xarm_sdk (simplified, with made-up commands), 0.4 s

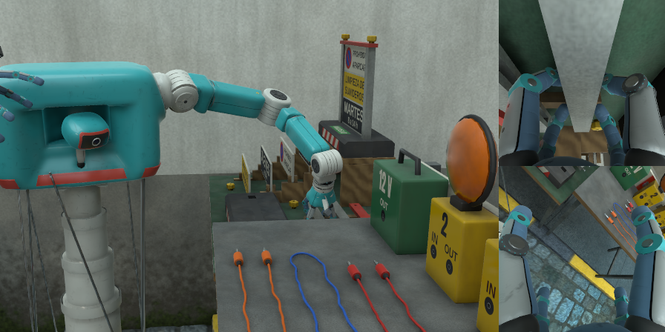R 340 -118 1133, 13 78 -61, 98 -19 -3, 126, tips 0 -73 123, 72 0 123, 0 72 123, -72 0 123. L 144 666 733, -40 10 -91, 45 -85 -29, 44, tips 0 28 123, 29 0 123, 0 -29 123, -29 0 123. Base. Camera 1538 -33 1300, -91 32 -25, 33 95 0
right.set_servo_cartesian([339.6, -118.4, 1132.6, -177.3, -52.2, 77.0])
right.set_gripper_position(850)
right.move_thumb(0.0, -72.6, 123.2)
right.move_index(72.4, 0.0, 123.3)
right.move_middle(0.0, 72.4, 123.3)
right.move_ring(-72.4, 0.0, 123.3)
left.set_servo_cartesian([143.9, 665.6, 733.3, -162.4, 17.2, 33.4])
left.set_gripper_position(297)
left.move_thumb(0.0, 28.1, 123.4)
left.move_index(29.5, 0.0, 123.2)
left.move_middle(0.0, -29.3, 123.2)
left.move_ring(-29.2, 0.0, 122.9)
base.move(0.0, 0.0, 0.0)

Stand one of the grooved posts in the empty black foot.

right.set_servo_cartesian([339.6, -118.3, 1132.6, -177.3, -52.2, 77.0])
left.set_servo_cartesian([143.4, 665.9, 735.2, -162.4, 17.2, 33.4])
left.set_gripper_position(159)
left.move_thumb(0.0, -1.2, 107.1)
left.move_index(-9.5, 0.0, 98.8)
left.move_middle(0.0, 10.7, 98.9)
left.move_ring(9.1, 0.0, 99.7)
